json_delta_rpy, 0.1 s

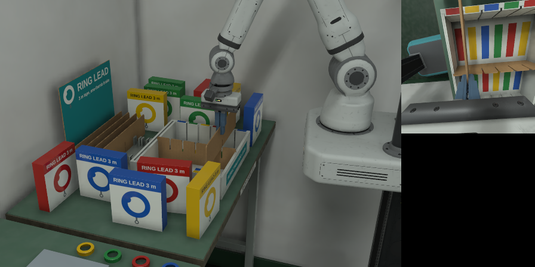R 423 53 147, 0 -2 -100, 99 -12 0, 2. Base. Camera 192 1380 772, 19 -88 -43, -98 -22 1

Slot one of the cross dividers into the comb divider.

{"arm": {"position": {"x": 0.1, "y": -0.1, "z": -2.0}, "grip": 0.00}}
